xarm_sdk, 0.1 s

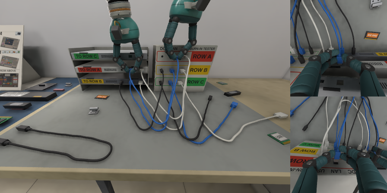R 543 -102 158, 7 9 -99, -19 98 8, 8, tips 0 -16 145, 12 8 146, -12 9 147. L 554 51 108, 13 -10 -99, 13 99 -8, 6, tips 0 15 144, 12 -6 146, -12 -9 146. Base. Head 0 29. Camera 192 0 189, 88 0 -48, 0 -100 0
right.set_servo_cartesian([543.0, -102.4, 157.8, 175.6, 5.0, -169.5])
right.set_gripper_position(54)
right.move_thumb(0.0, -16.3, 145.2)
right.move_index(11.5, 8.3, 146.3)
right.move_middle(-11.5, 9.2, 147.3)
left.set_servo_cartesian([554.5, 51.1, 108.0, -175.1, 8.3, 173.2])
left.set_gripper_position(38)
left.move_thumb(0.0, 15.2, 144.3)
left.move_index(11.5, -6.1, 145.8)
left.move_middle(-11.5, -9.1, 146.1)
base.move(0.0, 0.0, 0.0)
head.move(-0.1, 28.6)

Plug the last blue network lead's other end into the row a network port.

right.set_servo_cartesian([543.9, -102.5, 157.2, 175.5, 4.9, -169.5])
right.set_gripper_position(0)
right.move_thumb(0.0, -7.1, 142.0)
right.move_index(11.5, 2.3, 144.0)
right.move_middle(-11.5, 0.2, 143.4)
left.set_servo_cartesian([561.6, 51.1, 109.0, -175.1, 8.8, 173.3])
left.set_gripper_position(0)
left.move_thumb(0.0, -15.5, 125.8)
left.move_index(11.5, 18.5, 131.2)
left.move_middle(-11.5, 16.6, 132.3)
base.move(0.2, 0.0, 0.0)
